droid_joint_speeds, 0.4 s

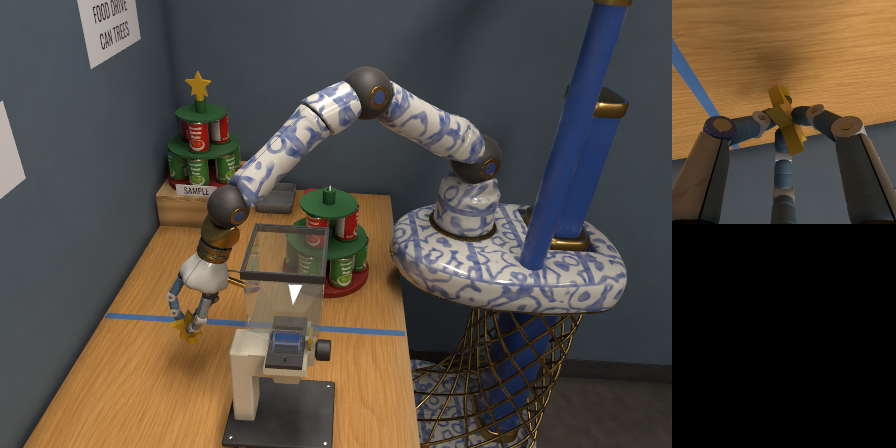R joints -24 53 10 74 -16 32 -16, 638 322 108, 33 16 -93, 50 81 32, 13, tips 0 -13 146, 14 9 147, -12 6 145. Torso joints 574. Base. Camera 377 1056 797, -1 -85 -53, -100 -2 5

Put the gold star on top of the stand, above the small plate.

[0.21, -0.57, -0.05, 0.79, 0.06, -0.21, 0.08, 1.00, 0.000, 0.000, 0.000, 0.000, 0.000, 0.000, 0.000, 0.000, 0.000, 0.000, 0.000, 0.000, 0.000]
